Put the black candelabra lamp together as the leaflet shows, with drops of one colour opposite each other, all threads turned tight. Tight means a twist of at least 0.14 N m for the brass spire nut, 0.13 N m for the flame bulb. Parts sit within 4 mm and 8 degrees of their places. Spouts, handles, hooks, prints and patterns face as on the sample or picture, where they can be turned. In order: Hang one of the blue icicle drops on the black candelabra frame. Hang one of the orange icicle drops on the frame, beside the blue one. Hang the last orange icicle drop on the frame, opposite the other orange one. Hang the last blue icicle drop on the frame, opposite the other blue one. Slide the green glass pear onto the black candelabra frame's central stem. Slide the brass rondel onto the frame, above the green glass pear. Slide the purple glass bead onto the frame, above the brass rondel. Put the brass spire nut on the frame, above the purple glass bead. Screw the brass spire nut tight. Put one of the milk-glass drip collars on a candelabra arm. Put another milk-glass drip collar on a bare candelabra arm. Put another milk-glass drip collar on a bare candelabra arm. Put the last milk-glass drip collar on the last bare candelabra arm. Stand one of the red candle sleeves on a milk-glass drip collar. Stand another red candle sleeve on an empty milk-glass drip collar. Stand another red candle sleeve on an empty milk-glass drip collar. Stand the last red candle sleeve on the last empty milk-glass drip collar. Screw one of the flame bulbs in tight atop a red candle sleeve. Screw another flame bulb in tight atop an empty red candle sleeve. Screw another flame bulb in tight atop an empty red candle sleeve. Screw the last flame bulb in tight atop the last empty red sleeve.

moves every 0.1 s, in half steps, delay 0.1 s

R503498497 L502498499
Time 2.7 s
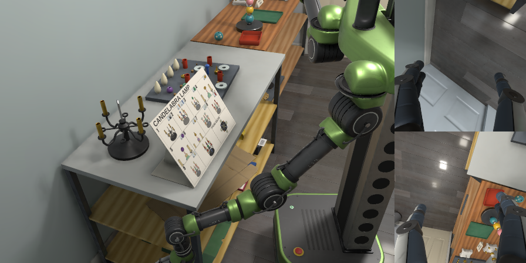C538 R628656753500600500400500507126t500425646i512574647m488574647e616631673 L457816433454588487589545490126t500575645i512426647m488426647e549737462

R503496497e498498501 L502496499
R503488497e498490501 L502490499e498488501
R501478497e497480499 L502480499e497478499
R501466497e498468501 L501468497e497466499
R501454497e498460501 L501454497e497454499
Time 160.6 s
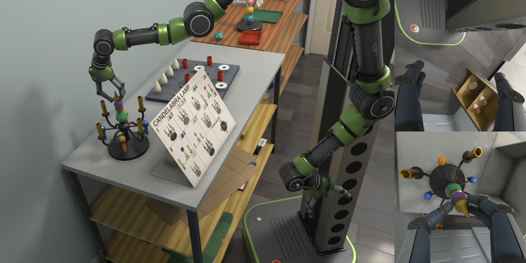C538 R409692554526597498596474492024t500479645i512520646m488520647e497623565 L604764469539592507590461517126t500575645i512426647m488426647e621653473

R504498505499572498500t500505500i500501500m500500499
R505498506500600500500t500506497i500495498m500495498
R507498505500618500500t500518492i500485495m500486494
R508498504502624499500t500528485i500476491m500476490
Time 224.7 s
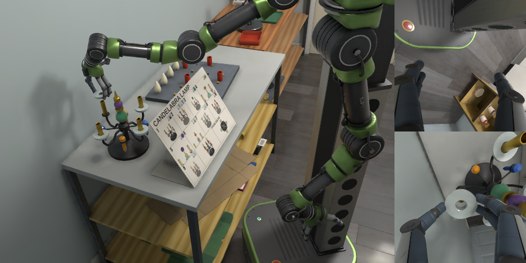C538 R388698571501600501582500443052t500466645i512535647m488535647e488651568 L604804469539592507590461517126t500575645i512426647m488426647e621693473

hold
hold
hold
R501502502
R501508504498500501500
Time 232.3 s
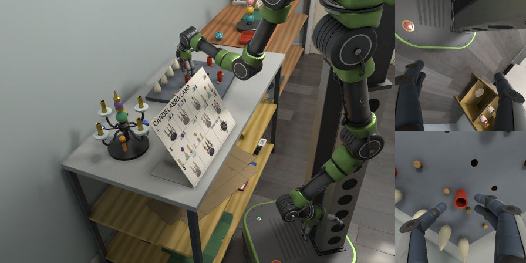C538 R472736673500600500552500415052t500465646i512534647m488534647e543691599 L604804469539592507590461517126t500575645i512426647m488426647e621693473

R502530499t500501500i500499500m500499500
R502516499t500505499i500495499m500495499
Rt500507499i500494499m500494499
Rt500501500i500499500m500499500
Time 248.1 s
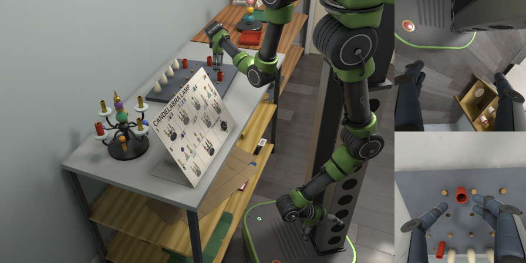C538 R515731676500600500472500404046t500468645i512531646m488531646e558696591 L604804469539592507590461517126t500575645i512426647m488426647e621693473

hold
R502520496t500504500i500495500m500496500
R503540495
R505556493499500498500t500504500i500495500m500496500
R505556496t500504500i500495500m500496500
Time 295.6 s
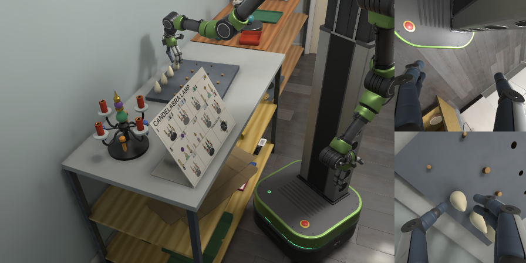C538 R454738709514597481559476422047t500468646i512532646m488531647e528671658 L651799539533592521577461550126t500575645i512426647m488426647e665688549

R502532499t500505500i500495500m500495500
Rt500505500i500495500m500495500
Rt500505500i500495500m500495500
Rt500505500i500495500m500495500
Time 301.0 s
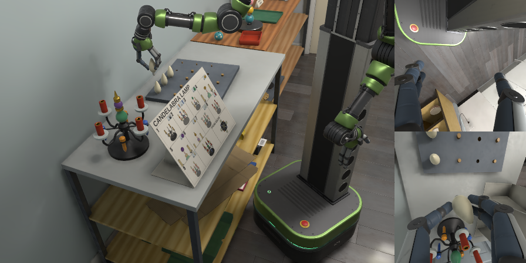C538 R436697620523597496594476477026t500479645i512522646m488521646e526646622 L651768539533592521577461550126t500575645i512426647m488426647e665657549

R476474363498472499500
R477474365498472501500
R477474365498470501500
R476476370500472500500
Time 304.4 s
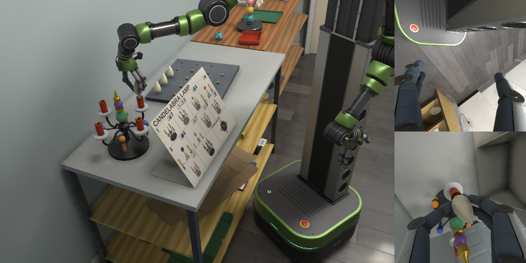C538 R426697576519597485574475438026t500479645i512522646m488521646e510629601 L651768539533592521577461550126t500575645i512426647m488426647e665657549

R507502502502648499500
R508502500502648499500
R508502500502648499500
R508502498500648500500
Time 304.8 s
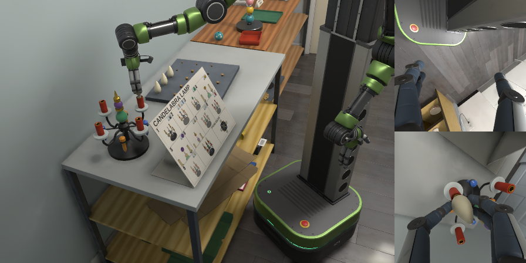C538 R427697576504597475513475404026t500478645i512522646m488521646e508626600 L652768539533592521577461550126t500575645i512426647m488426647e665657549

R508502498499648498500
R507502496499648498500
R505502495499648498500
R505502495499648498500
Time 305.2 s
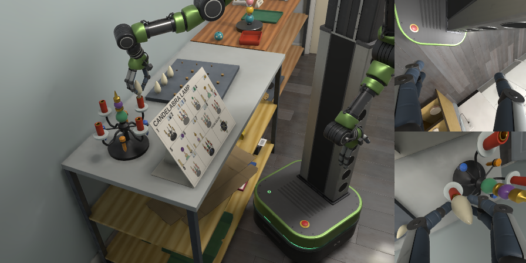C538 R427697576482597483430475433026t500477645i512521646m488520646e506623600 L652768539533592521577461550126t500575645i512426647m488426647e665657549

R505502495498648499500
R502502493498648501500i500490497m500490496
R500502494498648501500
R500502494498650501500
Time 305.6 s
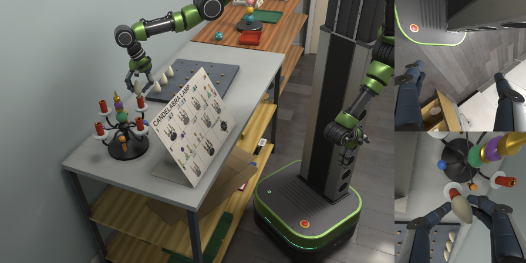C538 R428697576475597502404475508026t500477645i512520646m488520646e506623601 L652768539533592521577461550126t500575645i512426647m488426647e665657549

R498502494496650501500
R496502495496650501500
R496502495496648501500
R495502497498648501500
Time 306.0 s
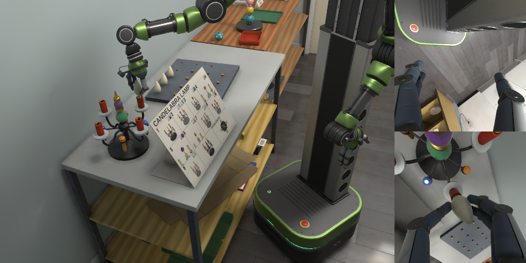C538 R428697575484597520442475578026t500477645i512521646m488520646e508627602 L652768539533592521577461550126t500575645i512426647m488426647e665657549

R495502497498648501500
R494502500499648502500
R494502500499648502500
R494502502499644502500
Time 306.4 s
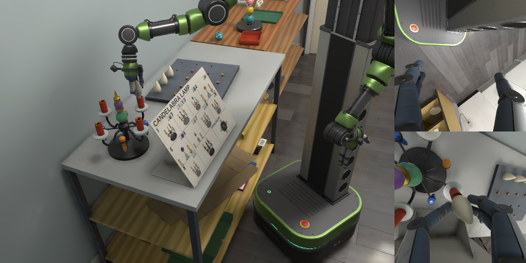C538 R427697575505597525520475595026t500478645i512521646m488521646e510629603 L652768539533592521577461550126t500575645i512426647m488426647e665657549

R496502501499622502500
R497502503499594502500
R499502502501558502500
hold
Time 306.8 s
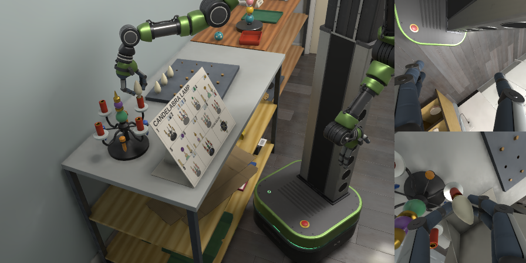C538 R427697575519597515577475558026t500479645i512522646m488521646e512631603 L652768539533592521577461550126t500575645i512426647m488426647e665657549

Ri500487496m500487496
hold
hold
hold
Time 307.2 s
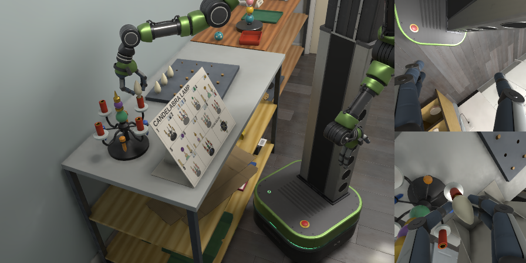C538 R426697575520597513584476548026t500479645i512522646m488522646e512631602 L652768539533592521577461550126t500575645i512426647m488426647e665657549

R502498501
hold
hold
hold
hold
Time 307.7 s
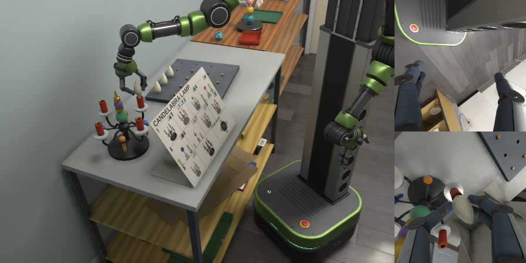C538 R426697575520597513584476548026t500479645i512522646m488521646e512631602 L652768539533592521577461550126t500575645i512426647m488426647e665657549

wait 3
R502500499500498500500t500509497i500491497m500491497
R502502499500492500500t500503499i500497499m500497499
R502502499500474500500t500499500i500501500m500501500
R504502499500448500500t500498500i500502500m500502500
R506502498500414500500t500496500i500503500m500503500
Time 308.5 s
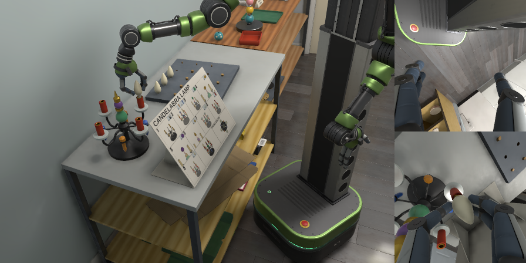C538 R426698575520597514582476552028t500478645i512523646m488523646e512631602 L652768539533592521577461550126t500575645i512426647m488426647e665657549

R506500498500384500500t500495500i500504500m500504500
R508498498498366501500t500494500m500505500
R508496498498358501500m500503500
R508498500498354499500
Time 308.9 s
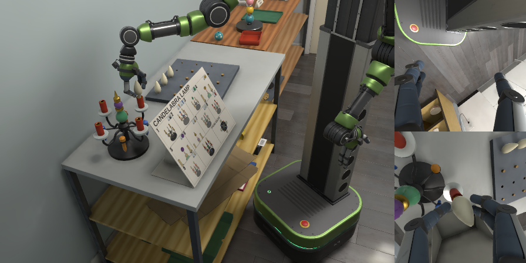C538 R427698575509597523540475588037t500473645i512527646m488527646e511631603 L651768539533592521577461550126t500575645i512426647m488426647e665657549

R508498500499354498500i500501500
R506498500499354498500
R506498500499354498500
R507496502499354498500
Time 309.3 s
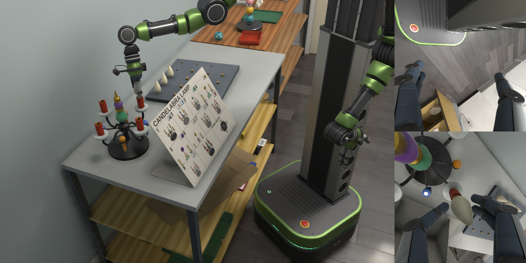C538 R427698575489597523462475589041t500470645i512528646m488528646e509628603 L652768539533592521577461550126t500575645i512426647m488426647e665657549

R507496504499354498500
R505496505499354498500
R505498505499354498500
R503498503499354498500
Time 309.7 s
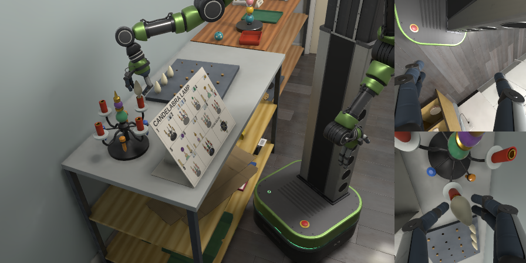C538 R427698576476597508408475530041t500470645i512528646m488528646e506624602 L651768539533592521577461550126t500575645i512426647m488426647e665657549

R503498503501354498500
R504498505501354498500
R502496506502354499500
R499496504502354499500
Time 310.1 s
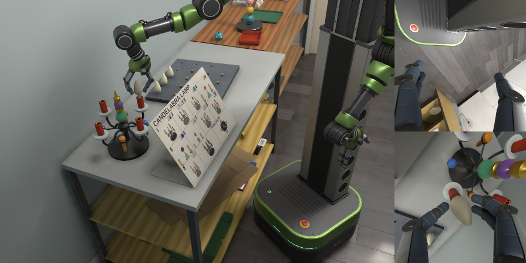C538 R427698576478597490411475461041t500470645i512528646m488528646e505622600 L652768539533592521577461550126t500575645i512426647m488426647e665657549

R499496504502354499500
R501498502502354499500
R501498502502354499500
R498498501502354501500
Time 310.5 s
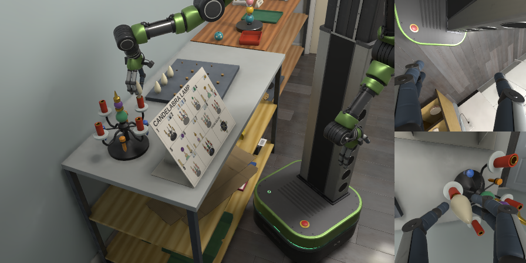C538 R427698576495597476479476405041t500470645i512528646m488528646e507624600 L652768539533592521577461550126t500575645i512426647m488426647e665657549

R498498499502354501500
R499498498502354501500
R499496498501356502500
R499498498501356502500
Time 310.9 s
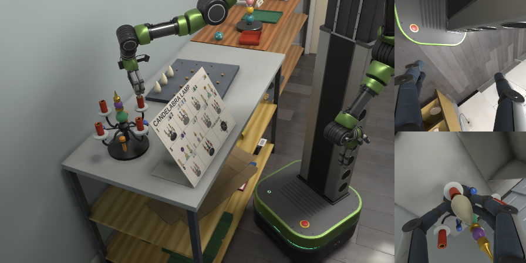C538 R426698576512597479548476416041t500470645i512528646m488528646e510628600 L652768539533592521577461550126t500575645i512426647m488426647e665657549

R499498498501360502500
R499498498501380502500
R499498498499408502500
R499498498499444502500
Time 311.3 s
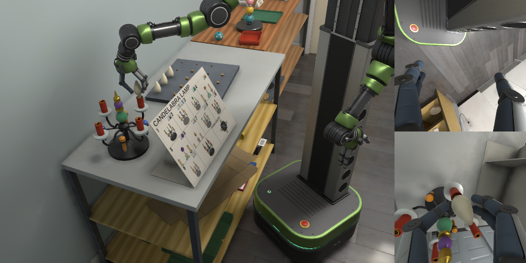C538 R426698575524597497596476485041t500470645i512528646m488528646e512631602 L652768539533592521577461550126t500575645i512426647m488426647e665657549

hold
hold
hold
hold
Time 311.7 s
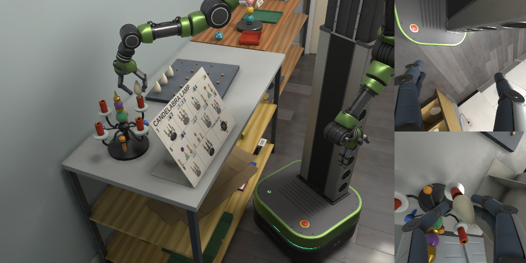C538 R426698575523597502597477509041t500470645i512528646m488528646e512632602 L652768539533592521577461550126t500575645i512426647m488426647e665657549

hold
hold
R504498501
R505498503
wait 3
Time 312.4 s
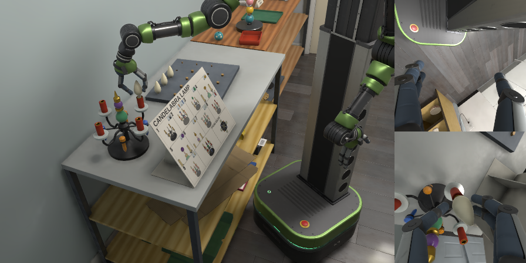C538 R426698575523597502597477509041t500470645i512528646m488528646e513632602 L652768539533592521577461550126t500575645i512426647m488426647e665657549

R502498499500498500500t500503500i500496500m500497500
R502496499500502500500t500504500m500496500
R502496501500520500500i500496500
R503498503500544500500t500504500i500496500m500496500
R503498503500582500500t500504500i500496500m500496500
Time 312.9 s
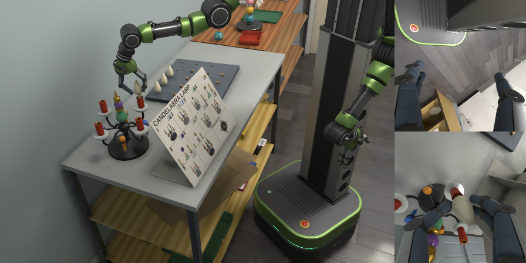C538 R426698575523597502597477507034t500473645i512525646m488525646e513632602 L652768539533592521577461550126t500575645i512426647m488426647e665657549

R504498505500614500500i500496500
R504498505500634500500t500501500i500501500m500502500
R504498505502644499500t500505499i500497499m500497499
R505498503502646501500t500510497i500493498m500493498
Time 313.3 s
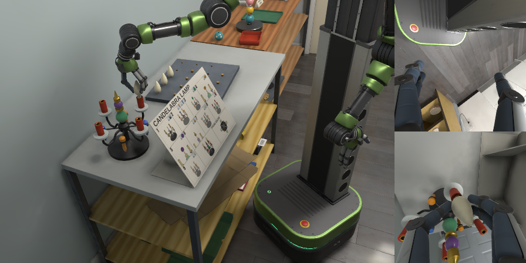C538 R427698576522597491590476463030t500476645i512522646m488523646e512631601 L652768539533592521577461550126t500575645i512426647m488426647e665657549

R505498503502648501500t500514495i500488497m500488497
R507498502502646501500
R507498502501646502500t500514495
R506496500500646500500i500489497
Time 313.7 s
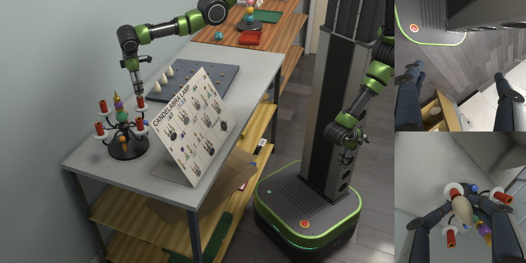C538 R427698576506597477523476406027t500478645i512521646m488522646e509627600 L652768539533592521577461550126t500575645i512426647m488426647e665657549

R506496498500648500500
R506496498499648498500
R505496496499648498500
R505496496499646498500
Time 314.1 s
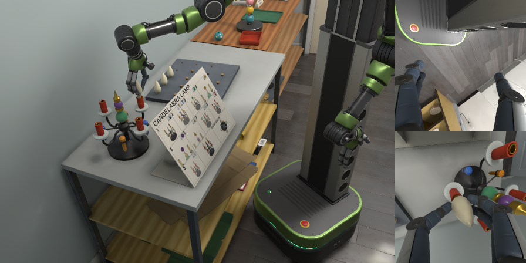C538 R428698576488597479454476415027t500478645i512521646m488522646e506624600 L652768539533592521577461550126t500575645i512426647m488426647e665657549

R503496495500646500500
R503498495500648500500
R503498495498648501500
R501498496498648499500
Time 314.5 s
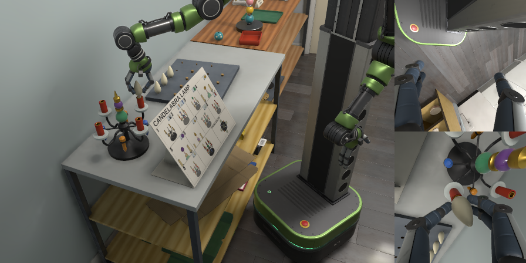C538 R428698575476597498404476487027t500478645i512521646m488522646e505622600 L652768539533592521577461550126t500575645i512426647m488426647e665657549

R499498496496648499500
R499496496496648501500
R497498497496648501500
R497498497498648501500
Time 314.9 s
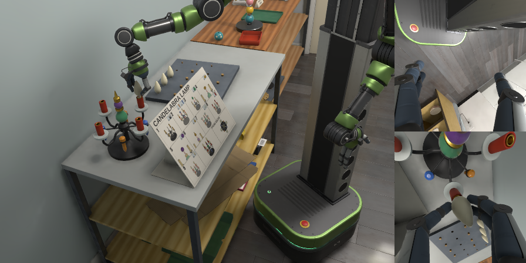C538 R428698575482597517426476563027t500477645i512521646m488522646e506624602 L652768539533592521577461550126t500575645i512426647m488426647e665657549

R497498497498648501500
R496498499499648502500
R496498501497648505500
R496498501497648505500
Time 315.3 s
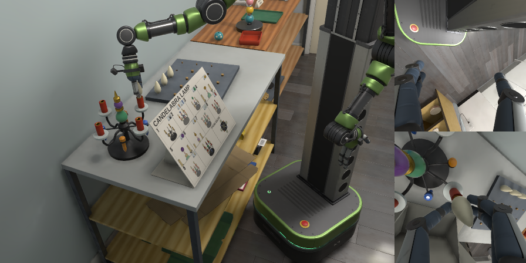C538 R427698575501597525498475597027t500477645i512520646m488522646e509628603 L651768539533592521577461550126t500575645i512426647m488426647e665657549

R496498501497644505500
R496498501499622502500
R498498501499594502500
R498496501499556502500
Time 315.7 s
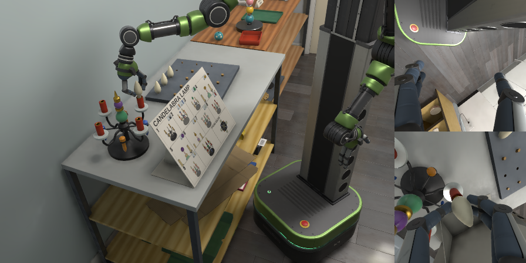C538 R427698575518597517569475568027t500477645i512520646m488521646e512631603 L651768539533592521577461550126t500575645i512426647m488426647e665657549

hold
R500496500501510502500
hold
hold
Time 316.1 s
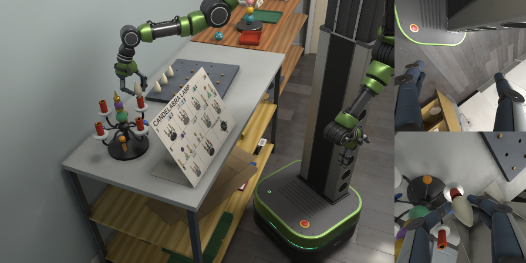C538 R427698575521597512584476549027t500478644i512521646m488522646e512631603 L652768539533592521577461550126t500575645i512426647m488426647e665657549

hold
R502496499501498502500t500507498i500495498m500495498
R502496499501492502500t500499500i500499500m500499500
R501496498500472500500t500498500i500501500m500501500
R503498497500448500500t500497500i500502500m500502500
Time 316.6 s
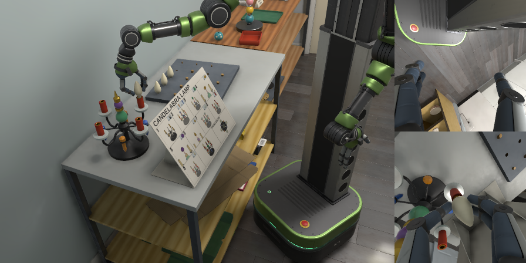C538 R426698575520597512584476549028t500477645i512522646m488523646e512632603 L652768539533592521577461550126t500575645i512426647m488426647e665657549

R505498496500414500500t500497500i500503500m500503500
R508498498500386500500t500497500i500503500m500503500
R508498498498366499500i500503500m500503500
R508498498498356499500t500498500i500503500
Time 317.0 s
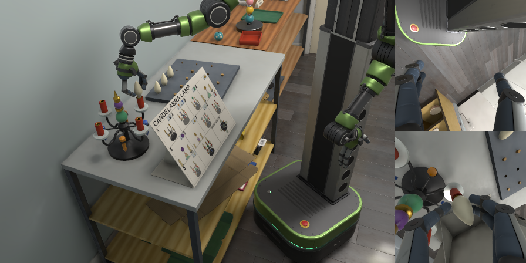C538 R427698575514597520557476579035t500474645i512525647m488526646e512631603 L652768539533592521577461550126t500575645i512426647m488426647e665657549

R508498498498354499500m500502500
R508498500498354501500t500498501i500502500
R508496500498354501500
R509496502499354498500
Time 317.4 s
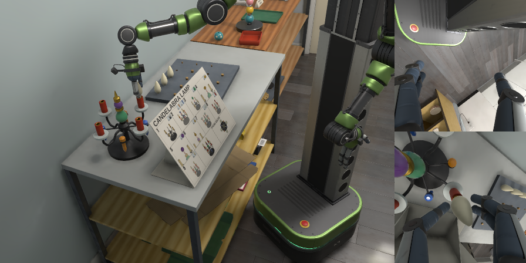C538 R427698575495597524480476595039t500472645i512528647m488528646e509628603 L651768539533592521577461550126t500575645i512426647m488426647e665657549

R507496502499354498500
R507496502499354498500
R507498504499354498500
R505498505499354498500
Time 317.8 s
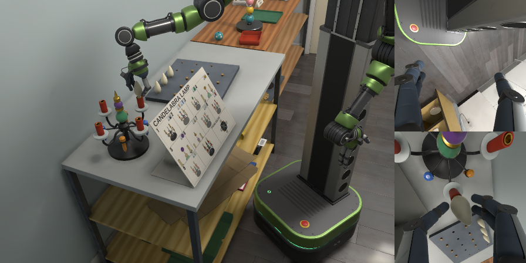C538 R427698575479597512416476549041t500470646i512528647m488528646e506624602 L652768539533592521577461550126t500575645i512426647m488426647e665657549

R504498505499356498500
R504496505499356498500
R502496506501354498500
R502496506502354499500
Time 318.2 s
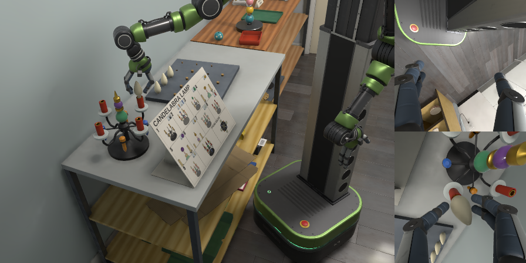C538 R427698576477597493407476471041t500470646i512529647m488528646e505621600 L652768539533592521577461550126t500575645i512426647m488426647e665657549

R501496504502354499500
R501498504502354499500
R499498502502354499500
R499498502502354499500
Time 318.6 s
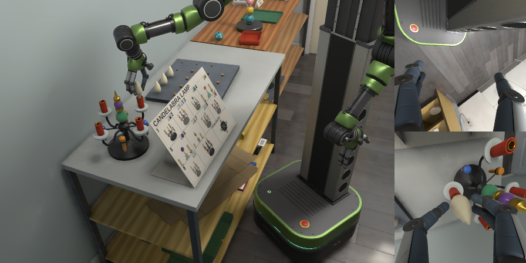C538 R427698576490597478460476412041t500470646i512529647m488528646e506623599 L652768539533592521577461550126t500575645i512426647m488426647e665657549

R498496501500354500500
R498498501500354500500
R499498498501354502500
R499498498501354502500
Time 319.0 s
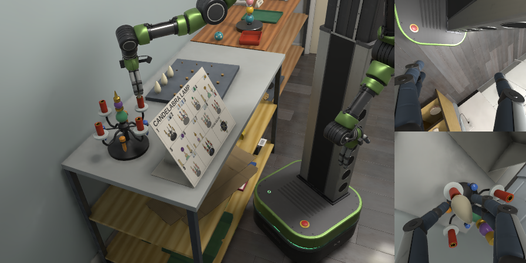C538 R427698576508597477530476408041t500470646i512529647m488528646e509627600 L652768539533592521577461550126t500575645i512426647m488426647e665657549

R499498496501354502500
R499496496501358502500
R499498498501380502500
R500498500501408502500
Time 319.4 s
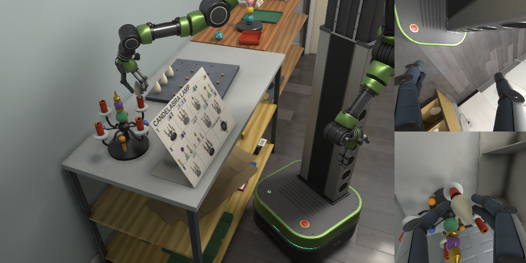C538 R427698575523597493592476470041t500470646i512529647m488528646e512630601 L652768539533592521577461550126t500575645i512426647m488426647e665657549

R500498500501444502500
hold
hold
hold
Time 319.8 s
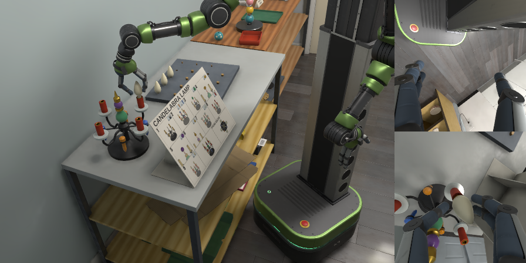C538 R426698575523597503597476509041t500470646i512529647m488528646e512631602 L652768539533592521577461550126t500575645i512426647m488426647e665657549

hold
R504498501498500501500t500505500i500495500m500496500
R504498501498504501500m500495500
R502498501498522501500t500505500i500495500
R503498503500546500500t500505500i500494500m500495500
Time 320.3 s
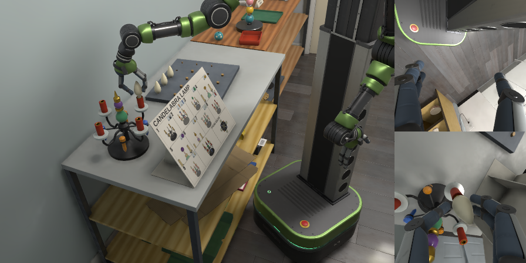C538 R426698575523597502597477510035t500474646i512525647m488526646e513632602 L652768539533592521577461550126t500575645i512426647m488426647e665657549

R504498505500582500500t500505500i500494500m500495500
R505498505500612500500t500505500i500499500
R505498505500632500500t500507498i500496499m500496499
R505498505500640500500t500514494i500490496m500491497
